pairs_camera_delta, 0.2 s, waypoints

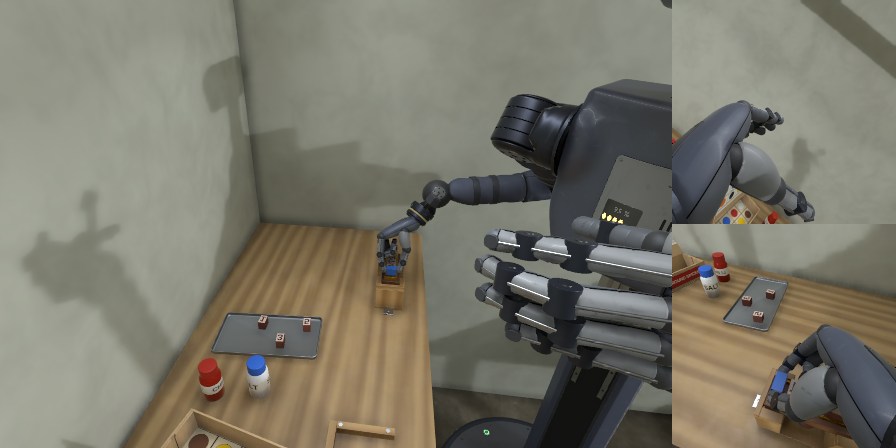R 140 110 1019, -7 100 -2, -99 -6 12, 11, tips 15 28 124, 15 63 126, 7 45 63, -10 43 56, -22 42 51. L 145 10 270, -59 -28 76, 80 -12 59, 96, tips 15 12 123, 21 -106 124, 4 -106 125, -13 -107 122, -28 -104 102. Base. Camera 737, -1 -86 -51

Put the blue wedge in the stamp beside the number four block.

R: position x=+0 y=+0 z=+3 rotation rx=-0.1 ry=+0.2 rz=+0.7 grip=-11 thumb thumb_x=+1 thumb_y=+15 thumb_z=-4 index index_x=+2 index_y=-14 index_z=-4 middle middle_x=+0 middle_y=+0 middle_z=+0 ring ring_x=+0 ring_y=+0 ring_z=+0 little little_x=+0 little_y=+0 little_z=+0 | L: position x=+0 y=+0 z=+0 | base forward=+0 left=+0 turn_left=+0.0
